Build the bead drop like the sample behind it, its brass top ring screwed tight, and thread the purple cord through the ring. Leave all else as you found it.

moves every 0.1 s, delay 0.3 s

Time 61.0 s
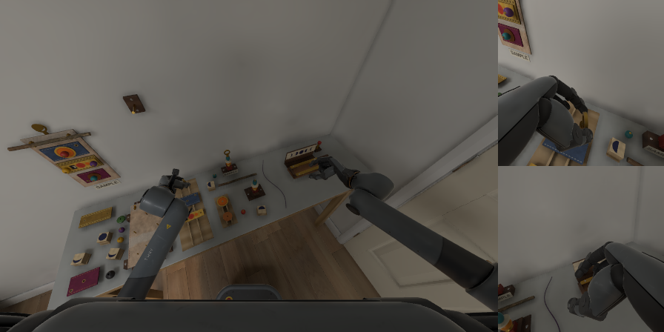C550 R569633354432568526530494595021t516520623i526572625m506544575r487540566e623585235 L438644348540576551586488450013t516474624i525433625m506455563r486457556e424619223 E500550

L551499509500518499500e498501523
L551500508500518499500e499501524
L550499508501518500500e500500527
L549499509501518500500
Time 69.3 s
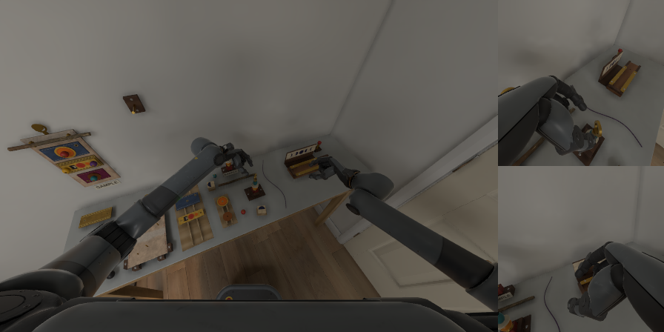C550 R569633354432568526530494595021t516520623i526572625m506544575r487540566e623585235 L500640364557576470480477405024t517482624i526426625m506456574r487460567e420605278 E500550

Lt499513501i501487502m500495522
Lt499524500i502476500m500473542
Lt500527498i502477498m500448544
Lm500448527
Li501491498m500462508
Lm500481500
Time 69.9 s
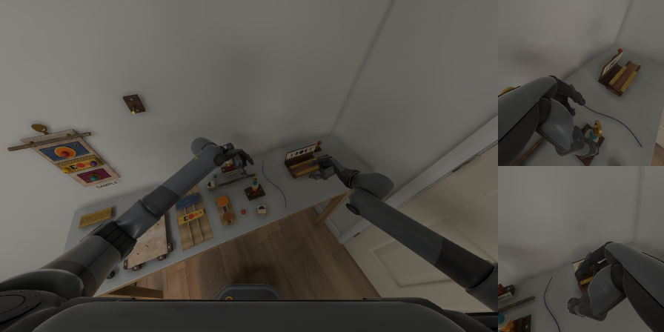C550 R569633354432568526530494595021t516520623i526572625m506544575r487540566e623585235 L500640364557576470480477405057t516498625i528407626m506443608r487460567e420605278 E500550

Li500497499
Lt500499500i499507501m500503499
L501500499500497502500t500493501i499512501m500511499
L502499498500492505500t500489502i499515501m500511500
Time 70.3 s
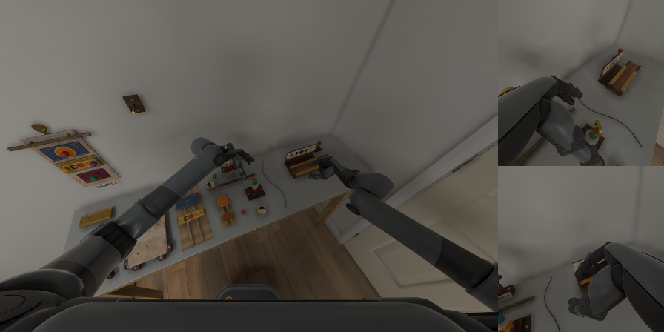C550 R569633354432568526530494595021t516520623i526572625m506544575r487540566e623585235 L500640364557576470480477405096t517512622i529394624m506395625r487460567e420605278 E500550

L504499496499488507500t500485501i499512500m500512500
L505499496498486509500t500487500i499512500m500513500
L505500496498485510500t500489500i499512500m500512500e508503502
L505499497498485509500t500489500i499512500m500512500
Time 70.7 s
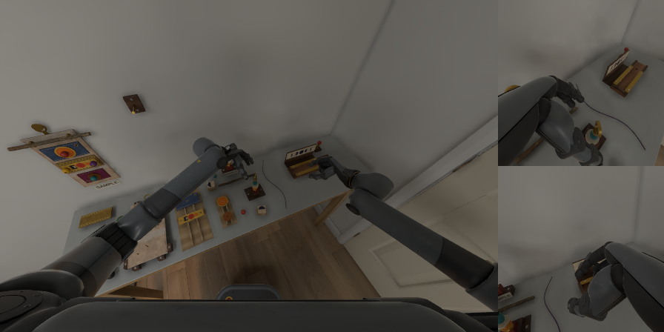C550 R569633354432568526530494595021t516520623i526572625m506544575r487540566e623585235 L501640364556579474489476403081t517504624i528408625m506404624r487460567e420606277 E500550

L505500497497485509500t500488500i499512500m500512500
L506500497496485509500t500489500i499512500m500512500
L506499497496485509500t500490500i499507500m500512500
L506500496496485509500t500491500i499506500m500505500
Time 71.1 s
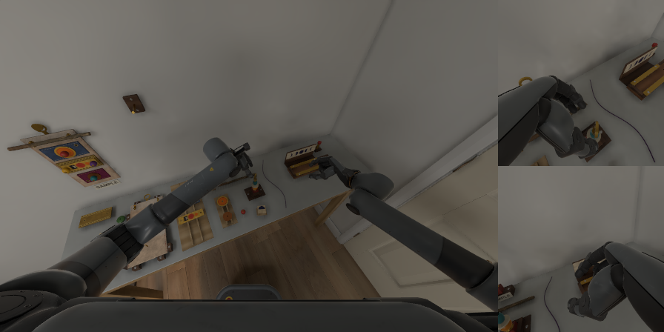C550 R569633354432568526530494595021t516520623i526572625m506544575r487540566e623585235 L502640362549586484514474405051t517489624i526423625m506420625r487460567e423607277 E500550

L505500497495485509500t500491500m500505500
L505500497494485509500t500499500i500503500m500502500
L505500498494484508500t500496499i500504499m500506499r500500498
L506500498494485507500t500500499i500501500m500501500r500501500
